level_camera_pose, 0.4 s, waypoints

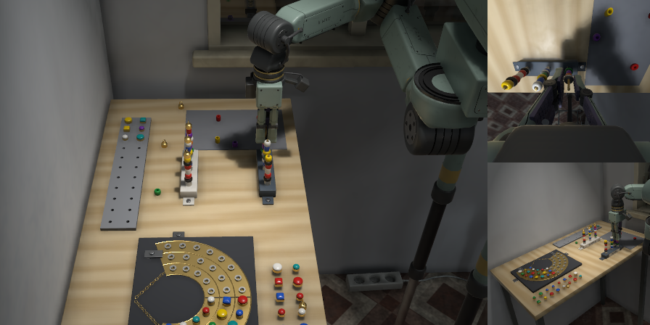R 64 842 1088, 0 100 0, -3 0 100, 17. Camera 1731, 1 65 76, 100 -2 0
R516710522500600500497500600017

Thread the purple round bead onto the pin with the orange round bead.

R509708523499600500497500600027
